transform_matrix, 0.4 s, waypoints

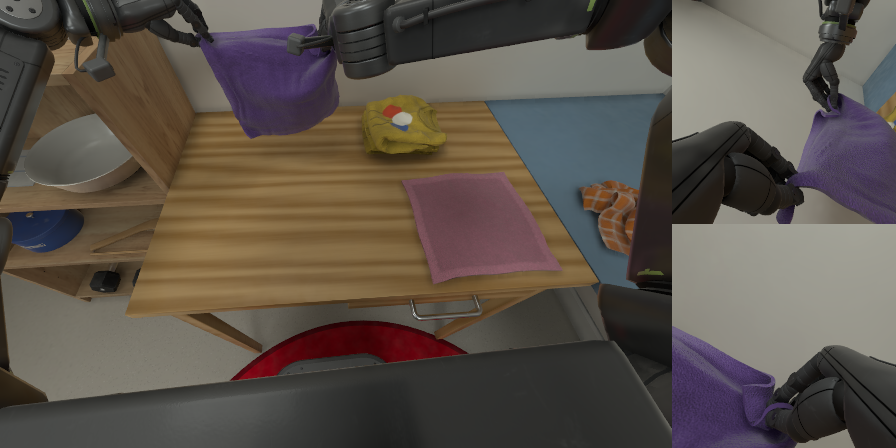R 638 -38 1051, 59 19 -78, 80 -9 59, 0, tips 14 33 105, 19 43 106, 1 42 107, -11 38 102, -24 39 92. L 639 167 1066, 51 -45 -73, -21 76 -61, 0, tips 14 -32 106, 20 -46 107, 4 -42 107, -11 -39 102, -23 -40 92. Base. Head -6 57. Camera 124 -6 1264, 54 -5 -84, -10 -100 0
right matrix: -0.045 0.803 0.595 0.638 0.978 -0.086 0.189 -0.038 0.202 0.590 -0.781 1.051; gripper: 0.000; thumb: 0.014 0.033 0.105; index: 0.019 0.043 0.106; middle: 0.001 0.042 0.107; ring: -0.011 0.038 0.102; little: -0.024 0.039 0.092
left matrix: -0.833 -0.212 0.512 0.639 -0.469 0.761 -0.448 0.167 -0.294 -0.613 -0.733 1.066; gripper: 0.000; thumb: 0.014 -0.032 0.106; index: 0.020 -0.046 0.107; middle: 0.004 -0.042 0.107; ring: -0.011 -0.039 0.102; little: -0.023 -0.040 0.092
base: 0.000 0.000 0.000
head: -0.100 1.000

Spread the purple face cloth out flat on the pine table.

right matrix: -0.045 0.803 0.595 0.638 0.979 -0.084 0.188 -0.039 0.201 0.590 -0.782 1.051; thumb: 0.016 0.058 0.093; index: 0.016 0.027 0.099; middle: 0.004 0.033 0.101; ring: -0.011 0.038 0.103
left matrix: -0.832 -0.213 0.512 0.639 -0.470 0.762 -0.447 0.168 -0.295 -0.612 -0.733 1.067; thumb: 0.016 -0.061 0.092; index: 0.016 -0.029 0.099; middle: 0.004 -0.032 0.101; ring: -0.011 -0.038 0.102
head: -0.100 0.998
